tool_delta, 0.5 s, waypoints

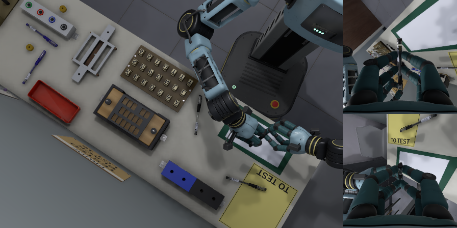R 258 1013 39, 57 74 -36, -67 67 32, 3, tips 18 -9 130, 19 10 131, -19 4 130, -19 -5 130. L 322 1060 61, -67 67 32, 13 53 -84, 3, tips 19 9 131, 19 -11 131, -19 -10 130, -19 10 130. Base. Camera 1186, -1 99 11, 100 1 0

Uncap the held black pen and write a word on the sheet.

R528500478500500500497t500527483i500459467m500464469r500537468 L500500501500500500497t500482491i500527484m500526484r500475486
